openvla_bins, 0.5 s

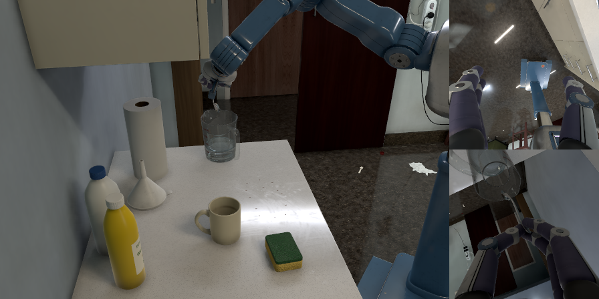R -35 -198 1208, -19 12 97, -95 -28 -15, 0, tips 0 -5 144, 12 5 146, -12 2 145. L 617 16 591, 3 87 50, -82 -26 51, 126, tips 0 75 145, 12 -74 147, -12 -74 147. Camera 707, -3 -87 -49

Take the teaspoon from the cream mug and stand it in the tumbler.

127 126 131 130 130 131 0 128 128 128 128 128 128 128 128 128 128 128 128 128 128 128 255 128 128 128 128 128 128 128 128 128
